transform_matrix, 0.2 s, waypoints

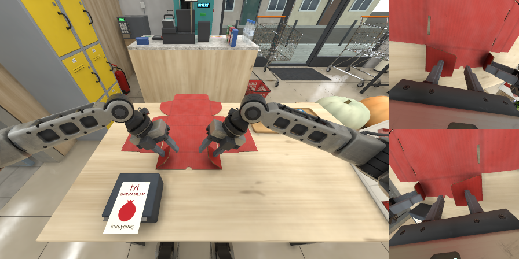R 391 -51 60, 0 46 -89, 0 -89 -46, 50. L 393 91 60, 0 -46 -89, -1 -89 46, 50. Base. Head 0 45. Camera 122 0 438, 71 0 -71, 0 -100 0
right matrix: 1.000 -0.003 0.003 0.391 -0.004 -0.886 0.464 -0.051 0.001 -0.464 -0.886 0.060; gripper: 0.050
left matrix: 1.000 -0.006 0.002 0.393 -0.004 -0.888 -0.461 0.091 0.005 0.461 -0.888 0.060; gripper: 0.050
base: 0.000 0.000 0.000
head: -0.001 0.787

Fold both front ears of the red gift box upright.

right matrix: 1.000 -0.001 0.009 0.400 -0.004 -0.950 0.314 -0.102 0.008 -0.314 -0.949 0.089
left matrix: 1.000 -0.010 0.009 0.402 -0.006 -0.950 -0.311 0.143 0.012 0.311 -0.950 0.089
base: -0.001 0.000 0.000
